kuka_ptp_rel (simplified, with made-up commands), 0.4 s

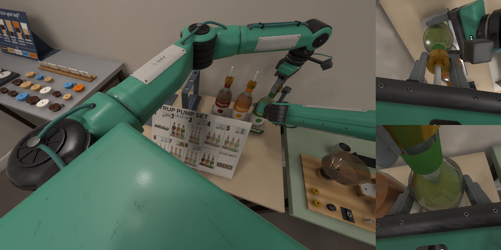R joints 98 15 -126 91 -148 44 -79, 737 -5 169, 74 22 -63, 28 -96 0, 82. L joints 95 4 -93 52 95 -91 -58, 737 -5 294, 0 0 -100, -96 27 0, 36. Torso joints 626. Base. Head 35 54. Camera 116 42 687, 47 33 -82, 57 -82 0

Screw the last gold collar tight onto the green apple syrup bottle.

R: GRIP(71.8)
L: PTP_REL {A1 -0.40, A2 -0.18, A3 0.74, A4 -0.36, A5 -0.69, A6 -0.47, A7 -48.63}
L: GRIP(26.3)
